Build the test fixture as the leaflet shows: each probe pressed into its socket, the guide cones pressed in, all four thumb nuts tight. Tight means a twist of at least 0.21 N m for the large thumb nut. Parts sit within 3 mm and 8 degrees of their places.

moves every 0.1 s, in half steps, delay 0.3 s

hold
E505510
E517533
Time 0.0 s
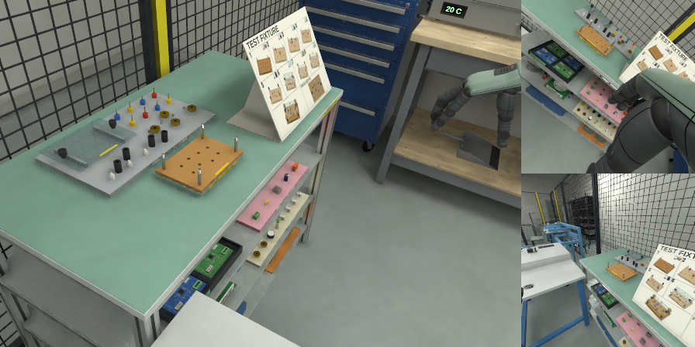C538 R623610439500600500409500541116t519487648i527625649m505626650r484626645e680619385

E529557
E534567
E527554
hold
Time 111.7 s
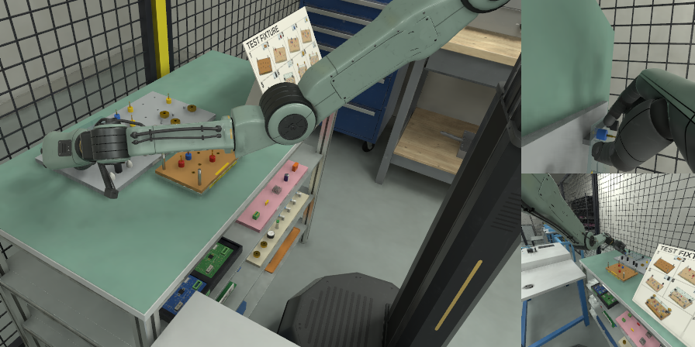C538 R402654447488564576401498487015t520532649i521580650m508551586r487549579e522600427

Rm500501502
R500496500m500501502
R501484496
R503470491
R502458489
R503454491
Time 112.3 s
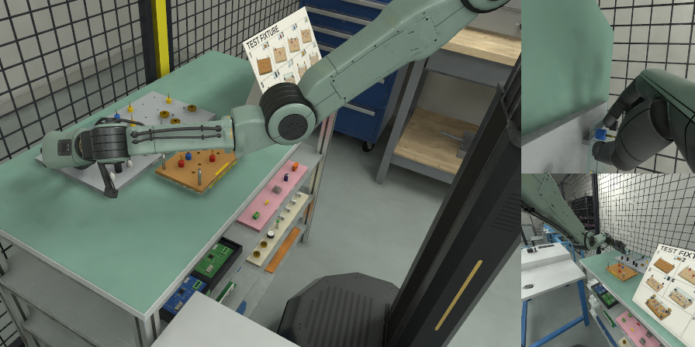C538 R402654447488564576401498487015t520532649i521580650m508552589r487549580e522600427

R503462493
R501476496
R499488496
hold
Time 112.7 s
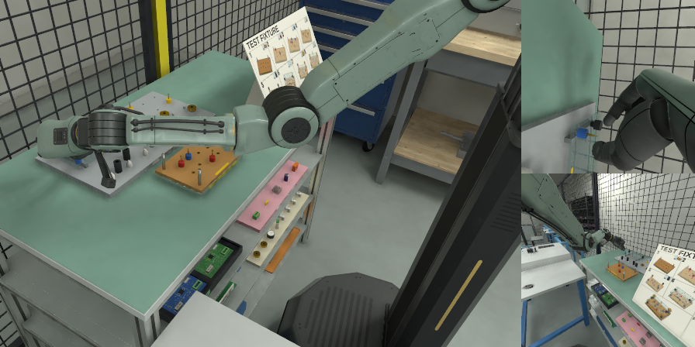C538 R402644445488564576401497486015t520532649i521580650m508552589r487549580e523601426

hold
hold
hold
Rt499495501i500507501m499500505
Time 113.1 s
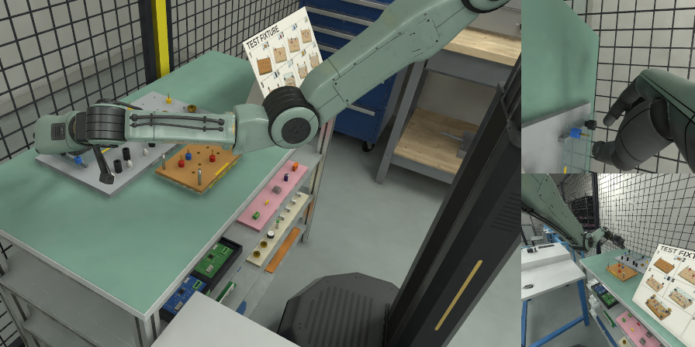C538 R402642444488564576401498486015t520532649i521580650m508552589r487549580e523601425

Rt499482503i500521503m498506526
Rt500468502i506535501m497532550
Rt501464498i507532498m500560551
Rt501473496i505522497m502559531
Ri505511497m502539509
Rm501520500
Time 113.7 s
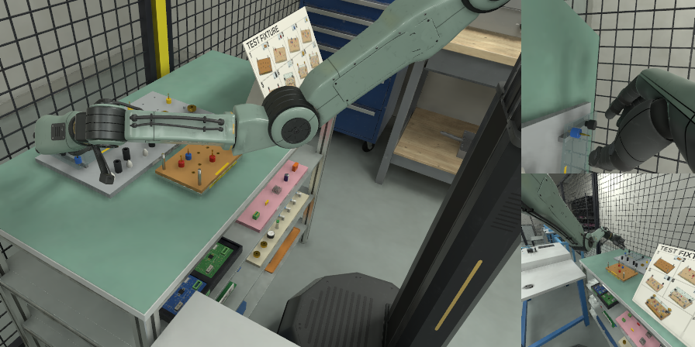C538 R402642444488564576401498487048t519514652i522603653m506559620r487549580e523601425

hold
hold
R501492504494500499500t500501500i501501499m500498500
R501486506486500499500t500504501i501498499m500494500
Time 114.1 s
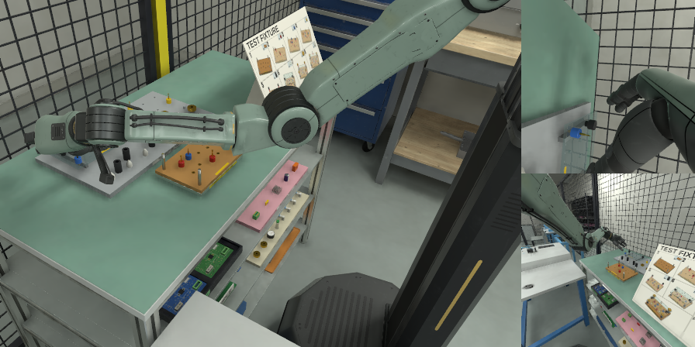C538 R402642444488564576401498487115t520488648i530621650m508621650r487549580e523601425

R499488508477500498500t500508501i500495499m500490500
R500490510471500497500t499510501i500492499m500489500
R498492513467500498500t499511500i500491499m500489500
R498494513465500498500t500510500i500491500m500490500
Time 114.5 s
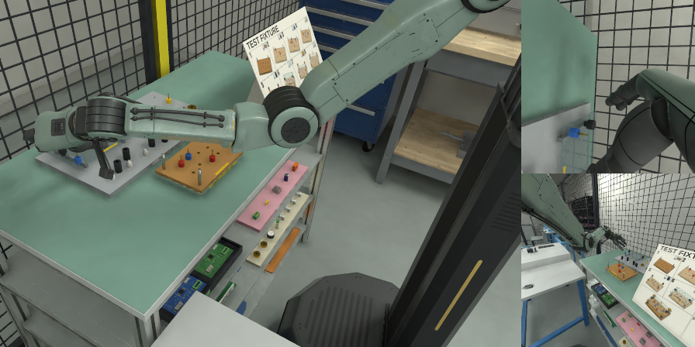C538 R402641445489568572401498487113t520489648i531619651m508623650r487549580e523602427

R500496512463500499500t500510500i500490500m500490500
R500496512463500497500t500510500i500490500m500489500
R499496514465500496500t500511500i500489500m500489500
R499496514465502498500t500510500i500489500m500489500
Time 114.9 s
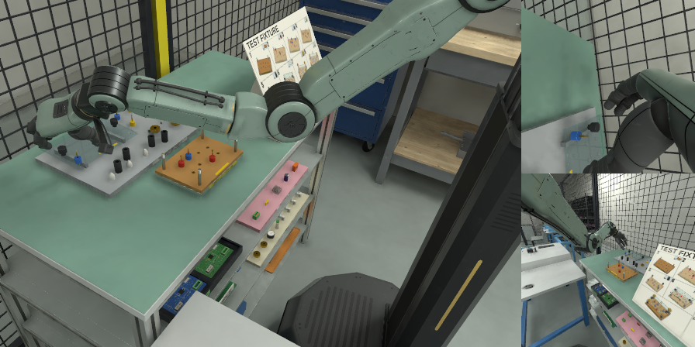C538 R402640446490583554401496487087t519502649i531608650m508609650r487549580e522602433

R501500514463502499500t500509500i500489500m500489500
R501498514463500499500t500509500i500489500m500489500
R499500514467500498500t500509500i500490500m500489500
R498506511473500497500t500510500i500495500m500495500
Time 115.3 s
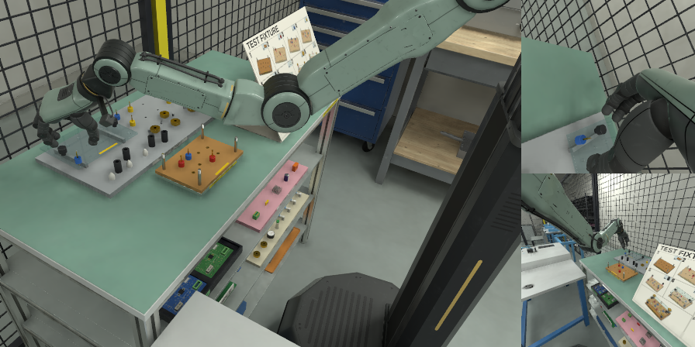C538 R402640448492595530401495489061t520515649i531594650m508595650r487549580e521601440

R499512506481500497500t500510500i500495500m500495500
R501516504488500500500t500502499m500498499
R502512502t500505498i500494499m500494499r500500498
Rt500502500i500499500m500498500r500499500
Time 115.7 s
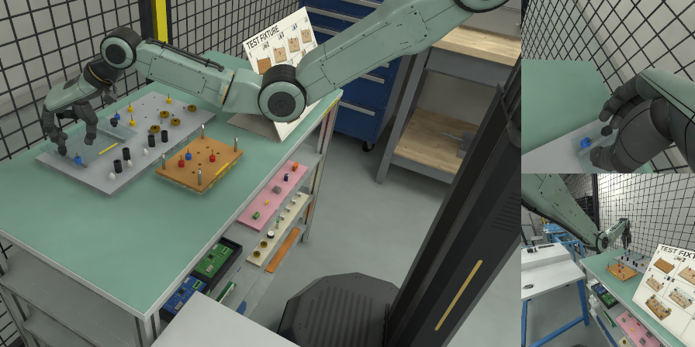C538 R402640450493599508401494490039t519525649i531582650m508583650r487549580e520599447

R500500500500500500500t500502500i500499500m500501500r500500501
Rt500505500i500498500m500499500r500500499
Rt500501500i500501500m500501500r500500501
Rt500501500i500500499m500499500r500501500
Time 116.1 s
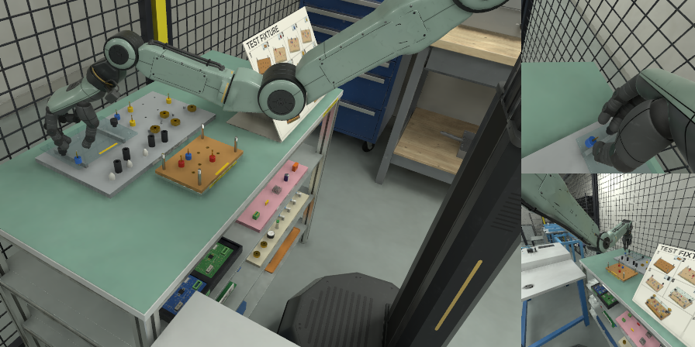C538 R402643450494600500401494490026t520533648i531577650m508578649r487548579e520600449

Rt500498500i500502500m500501500r500500501
R498500502500494500500
R498502502500486500500
R498510502500482500500t500500501
R499520504500482500500
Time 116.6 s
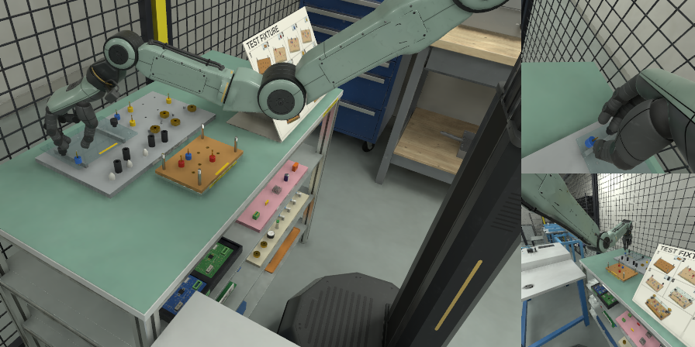C538 R402643450494600500401494490024t520535648i531577649m508578649r487549580e520599449

R498532502498488500500
R500542500m500500501
R502538500
R500526500
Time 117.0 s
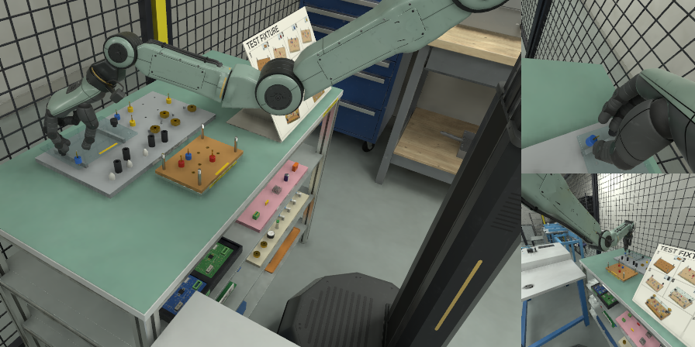C538 R402645451494600499403494478026t519534649i531578650m508579649r487548580e519597451

R500514500
hold
hold
Rt500503499i500499500m500498499
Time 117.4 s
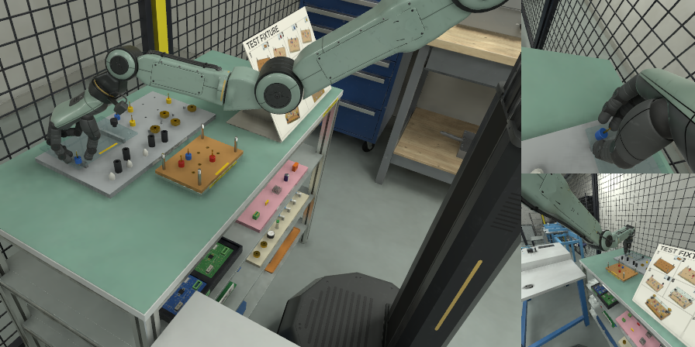C538 R402653450494600498403494476026t520534649i531578650m508579650r487548580e519597451

Rt500506499i500496500m500494499
Rt500506500m500495500
Ri500496500m500496500
Rt500503500i500496500m500496500
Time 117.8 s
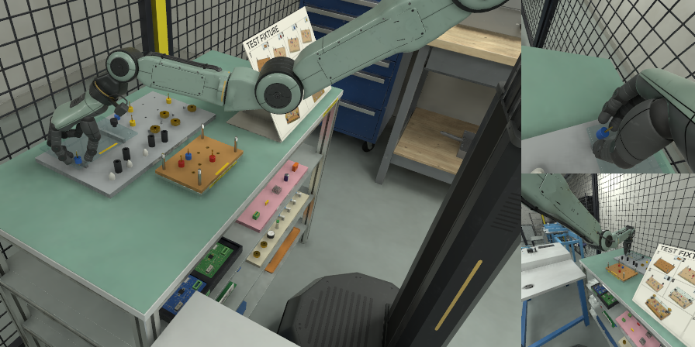C538 R402654450494600498403494477023t520535649i531578650m508578650r487548580e519597451

Rt500505500i500496500m500495500
Rt500505500i500496500m500496500
Rt500505500i500495500m500495500
Rt500500499i500501500m500495500
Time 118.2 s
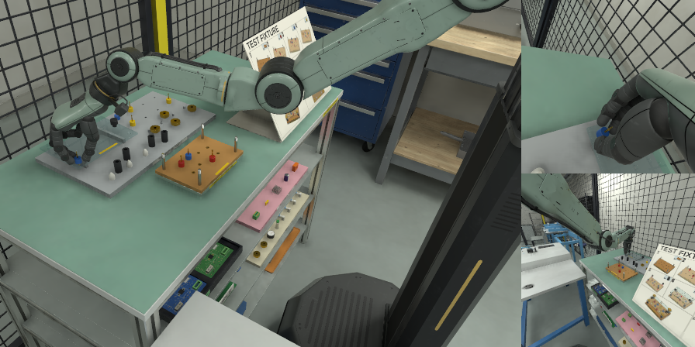C538 R402654450494600498403494477013t520540649i531572650m508571650r487548580e519597451

Rt500505498i500498499m500499499
Rt501511496i499496498m500498497r500500497
Rt501514496i499494498m500497497r500500496
Rt501512497
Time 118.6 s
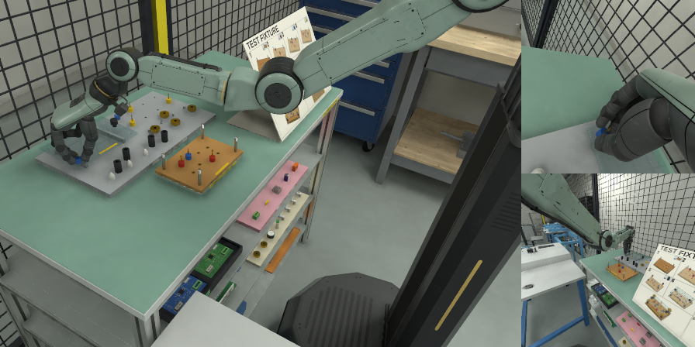C538 R402653450494600498403494477009t520542649i531571650m508567651r487548580e519597451

Rr500500496
Rm500495498
Rr500500497
Rr500501497
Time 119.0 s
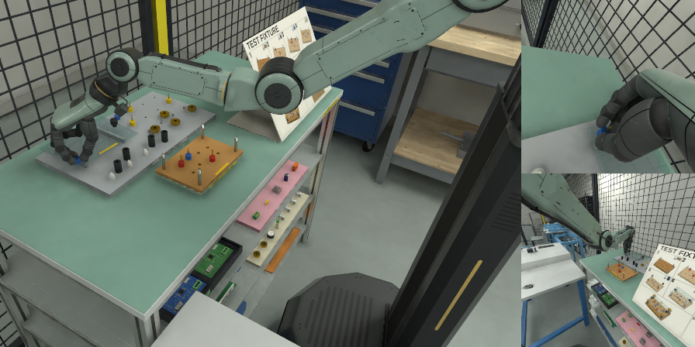C538 R402654450494600498403494477006t520544648i531570650m508568649r487548576e519597451

R500496500t501512496i498494498r500501497
R505480503500502500500r500501497
R513462506i499493498m499494498r500501497
R533460512500506500500
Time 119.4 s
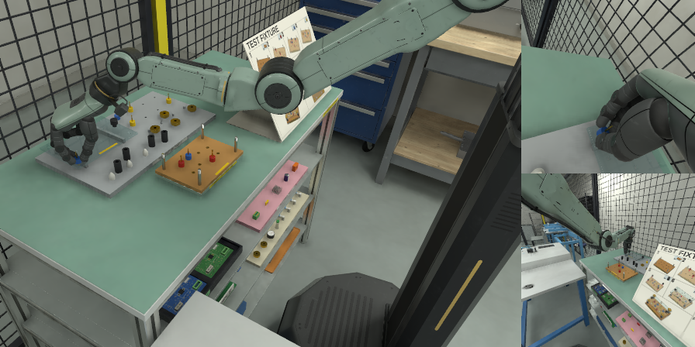C538 R402654450494600498403494477006t520544649i531570650m508568649r487549572e519597451

R552468519500512498500t502514495i499492497m500493497r500501498
R563476525500514498500i498492497r500502499
R574486529500518500500i498491497
R587494533500520498500
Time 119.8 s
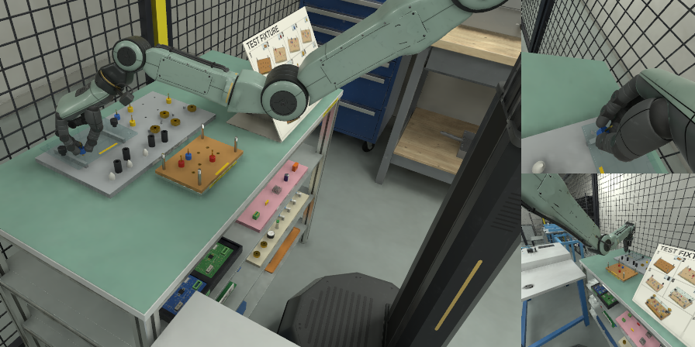C538 R407646452494600499402493480005t519545648i531570650m507567649r487550568e522601451

R596498536502520498500
R598500537502522498500
R598500537499522496500
R598500537499522496500
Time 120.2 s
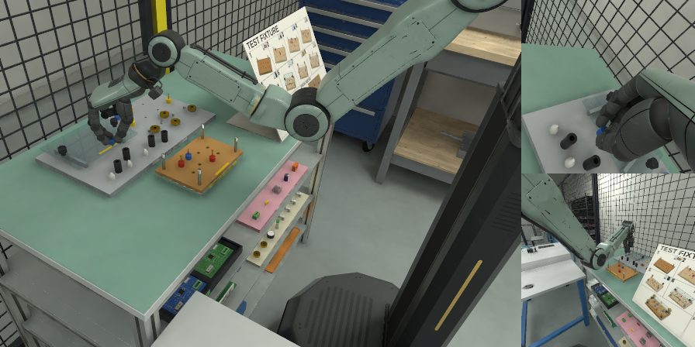C538 R424643459493600500400493494005t520545648i531570650m508567649r487552567e537614451

R599502539500522498500
R598500537500522498500
R599500539501522496500
R596502538501522496500
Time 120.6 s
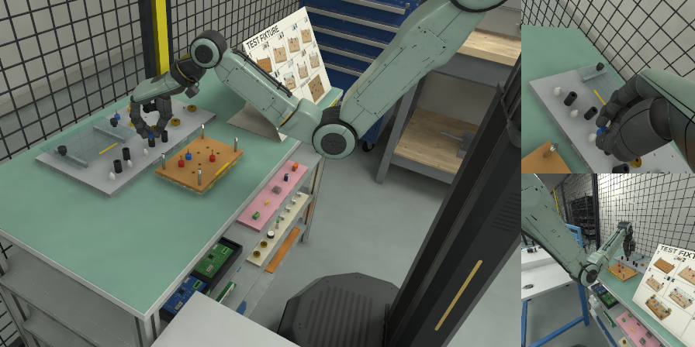C538 R446643467493600501401493511005t520545648i532570650m508567649r487552567e554624450

R590506535500520498500
R574508527500516498500
R550514519502512498500
R526518511
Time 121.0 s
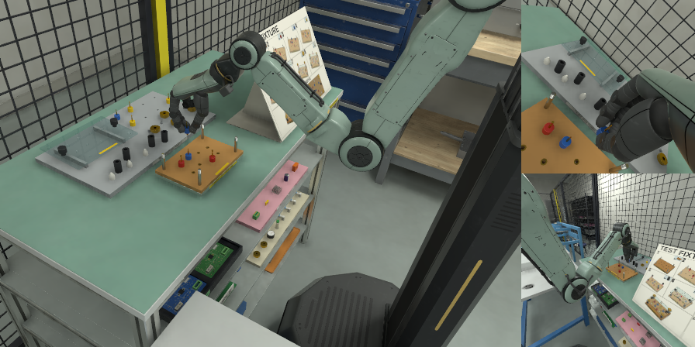C538 R468642476493600502404493528005t520545648i532570650m508567649r487552567e571630449

R511512504500502498500
hold
hold
R502518500498500500500
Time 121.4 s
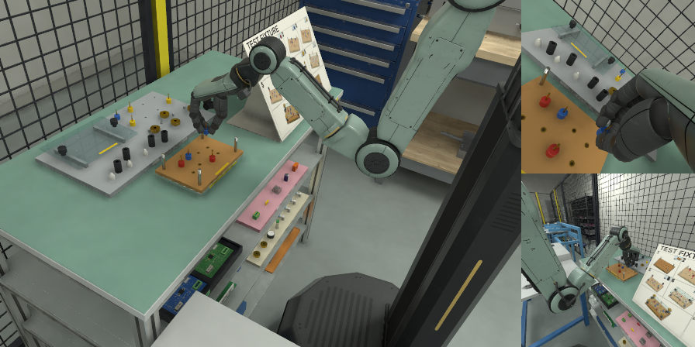C538 R477645479494600502406493534005t520545648i532570650m508567649r487552567e581632446

R504536501494500501500
R504540501
R502534502496500503500
R502524500
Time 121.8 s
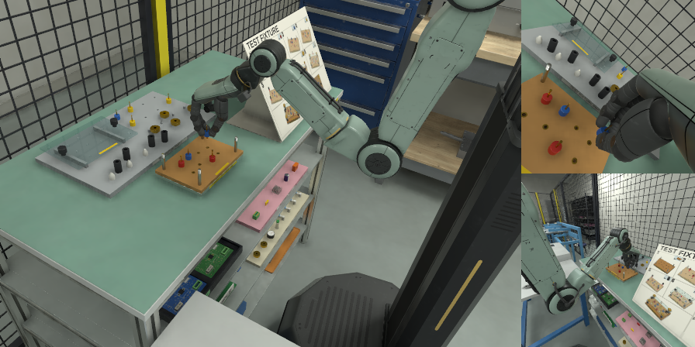C538 R478648479494600501406494535005t520545648i532570650m508567649r487552567e582632446

R502514500
R500510500
R502512500
R502510498t503513496i497490497m499495498
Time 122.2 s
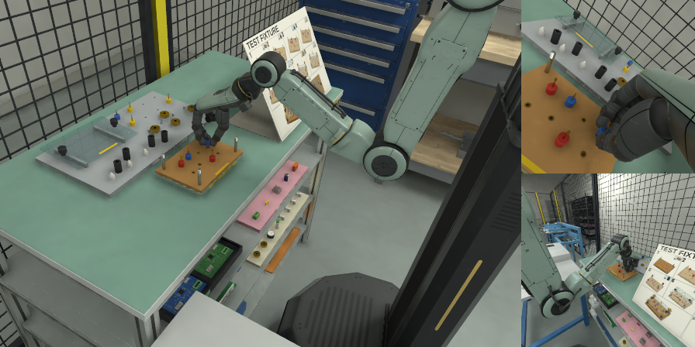C538 R478655480493600498406494535004t520545648i532570650m508567649r487552567e586633445

R502510498
hold
hold
R502514500t504520493i498487495m500493497
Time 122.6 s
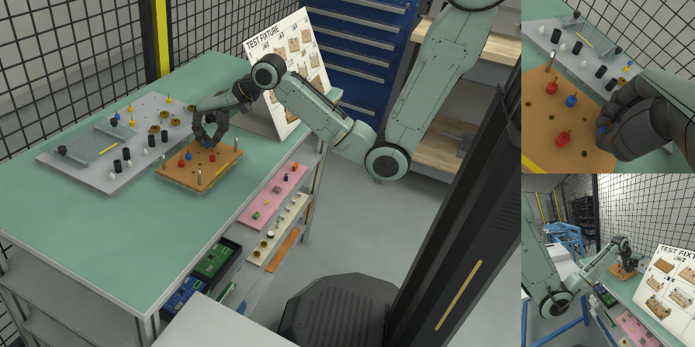C538 R478655479492600498407493535004t520545648i531570650m508567649r487552567e586633444

R504520499t504522492i498486494
R504522499m500492497
R504526499
Ri496486495
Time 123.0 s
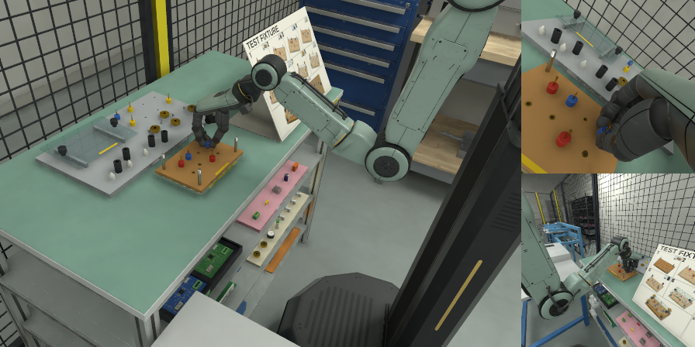C538 R478656479492600498407493535004t520545648i531570650m507566649r487552567e587633444

Rt502522491i497489496m500492495
Ri497488496
hold
hold
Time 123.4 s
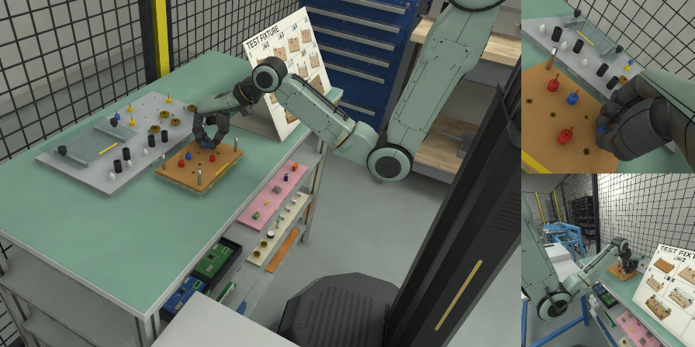C538 R479657479491600498407493535003t520546648i532570650m508566649r487552567e587633444

R502510500
R500504500t501516494i497490497m499493497
R500502500t500505498i499496499m500497499
Rt500499500i500501500m500501500
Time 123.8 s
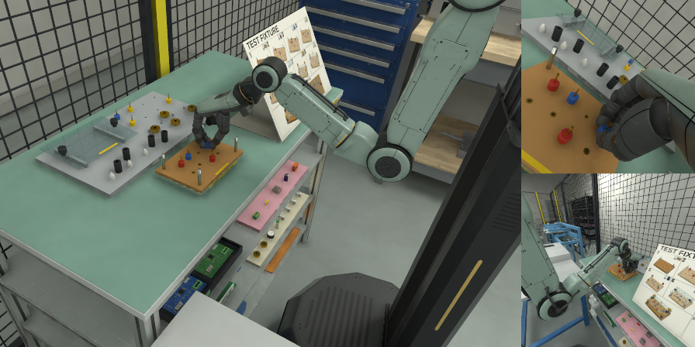C538 R479657479492600498407493535003t520547647i532571650m508567649r487552567e587633444

hold
Ri500501500m500501500
Rt500499500m500501500
Rt500497500i500502500m500503500
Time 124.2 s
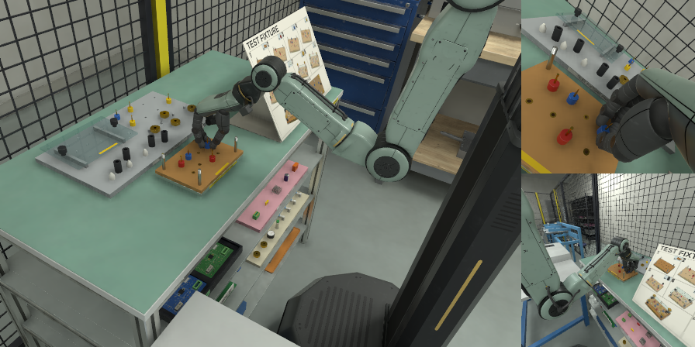C538 R479657479492600498406493535006t520546648i532573650m508568649r487552567e587633444

Rt500490500i499506499m500508500r500498503
Rt499486501i499508499m501512501r500497507
Rt499485502i499506500r500497508
Rt499487502i499501501m500503501r500499507
Rt499490501i499497500r500499505
hold
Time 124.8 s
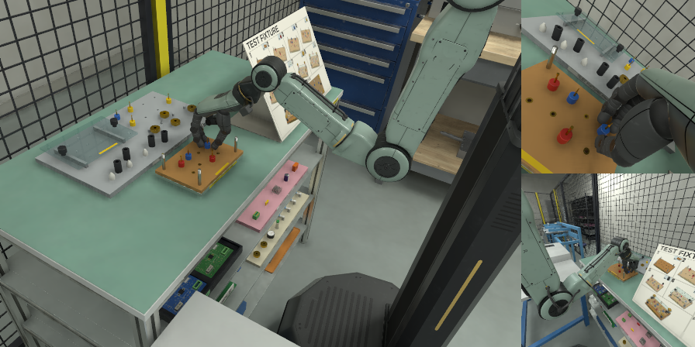C538 R479657479493600498407494535019t521540647i532579650m508576649r487550571e587633444

Rt499494501m500499500r500500502
hold
Rt498496501
hold
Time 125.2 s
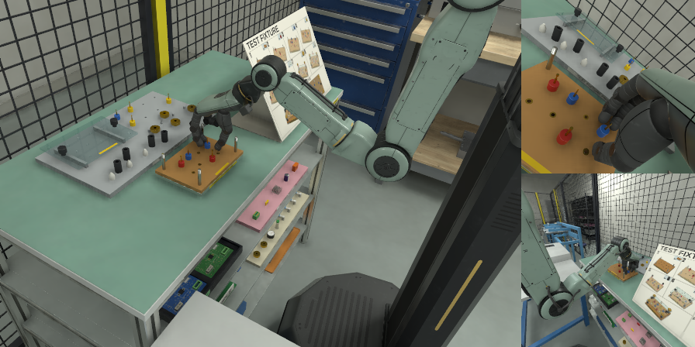C538 R479657479493600498407494535029t520531648i530579650m508579650r487548579e587633444

R502502500t498497501
R500484500t499498501
R498462500t499499501
R487436506t501503500
R472422513500498500500t501505499
R447430522502494500500
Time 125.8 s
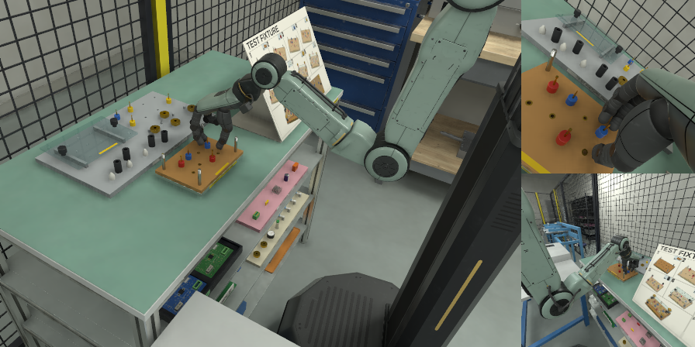C538 R479654479493600498406494535031t518529649i530578650m508579650r487549579e586633445

R424448532502494500500
R411470538502494498500t500501500
R408486541502492500500
R406494541502492502500
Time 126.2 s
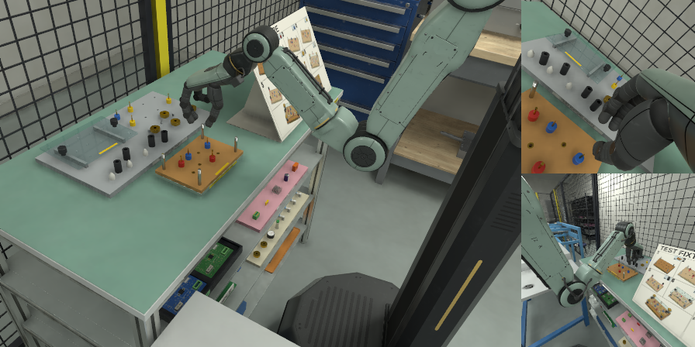C538 R470639483492600499406493532027t519533648i530578650m508579650r487549579e574631450

R406498541502492502500
R406500541502492502500
R406500541502492502500
R408500541502492502500
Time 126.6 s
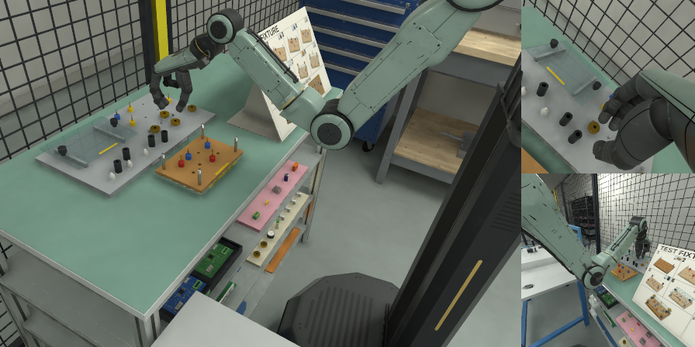C538 R449636492494600499404494527026t519534649i530578650m508579650r487549579e555623458

R409500539502494502500
R419504535503494504500
R426510532503494504500
R434516530503494504500
